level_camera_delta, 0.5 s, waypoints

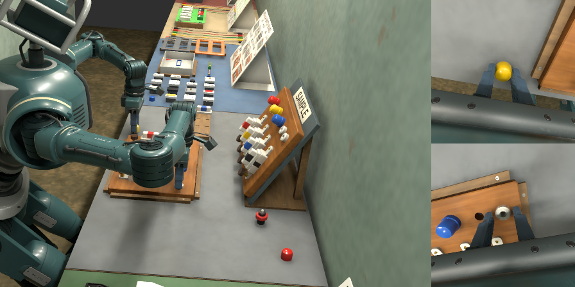R -42 750 1198, 0 100 0, -3 0 -100, 33. L -218 772 1564, 1 100 0, -3 0 -100, 27. Base. Camera 1595, 4 46 89, 100 -8 0

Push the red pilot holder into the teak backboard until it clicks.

R513453443500513502500 L527428470500500500474 B500500500
